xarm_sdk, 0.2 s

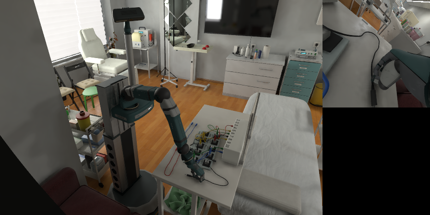R 666 -80 847, 0 0 -100, 99 -15 0, 0, tips 17 40 107, 19 51 108, 6 43 74. Base. Camera 1026 -962 1915, -51 71 -49, 82 57 -3
arm.set_servo_cartesian([665.7, -80.2, 846.6, 180.0, 0.1, 81.1])
arm.set_gripper_position(0)
arm.move_thumb(16.6, 40.4, 107.5)
arm.move_index(19.1, 50.7, 108.3)
arm.move_middle(6.3, 43.5, 74.0)
base.move(0.0, 0.0, 0.0)

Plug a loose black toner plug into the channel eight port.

arm.set_servo_cartesian([667.6, -53.3, 845.5, 180.0, 0.1, 83.6])
arm.move_thumb(17.6, 46.4, 106.5)
arm.move_index(19.1, 49.7, 107.3)
arm.move_middle(6.3, 43.6, 74.0)
